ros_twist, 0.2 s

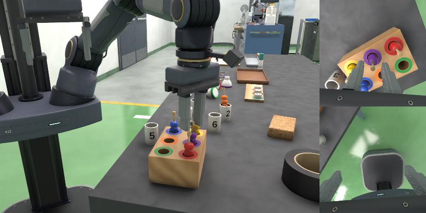R 439 78 237, 0 0 -100, 0 -100 0, 110. L 635 302 108, 0 0 -100, 24 -97 0, 30. Camera 1066 16 324, -85 42 -33, 44 90 -1

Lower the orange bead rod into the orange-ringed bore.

right_twist: {linear: {x: 0.000, y: 0.000, z: 0.000}, angular: {x: 0.00, y: 0.00, z: 0.00}}
right_gripper: {position: 0.110}
left_twist: {linear: {x: -0.006, y: 0.008, z: 0.083}, angular: {x: 0.00, y: 0.00, z: 0.00}}
left_gripper: {position: 0.030}
